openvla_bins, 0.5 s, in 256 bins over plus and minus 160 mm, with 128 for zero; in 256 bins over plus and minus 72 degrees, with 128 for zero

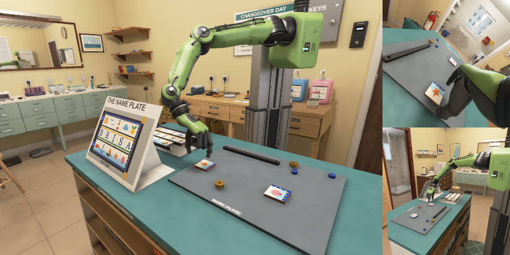R 25 86 696, 3 98 20, 80 10 -59, 43, tips 15 7 124, 15 86 125, 7 44 74, -10 40 66. Base. Camera 367, -3 -95 -32

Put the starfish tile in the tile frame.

144 143 130 131 132 133 112 128 128 128 128 128 128 128 128 128 128 128 128 128 128 128
